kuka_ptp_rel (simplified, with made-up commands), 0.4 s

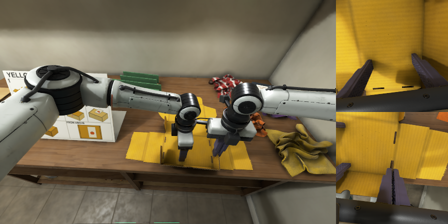R joints 85 49 -97 121 86 -83 77, 353 -186 68, -8 0 -100, -10 -99 1, 3. L joints 86 1 -107 86 87 -73 -4, 398 -56 15, 0 0 -100, -100 0 0, 90. Torso joints 379. Base. Head 0 49. Camera 146 0 536, 66 0 -75, 0 -100 0

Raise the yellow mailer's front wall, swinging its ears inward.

R: PTP_REL {A1 -1.49, A2 -1.22, A3 -0.50, A4 -3.74, A5 -1.16, A6 1.30, A7 -2.29}
R: GRIP(3.6)
L: PTP_REL {A1 0.02, A2 0.01, A3 0.01, A4 0.05, A5 -0.01, A6 -0.01, A7 0.04}
L: GRIP(90.3)
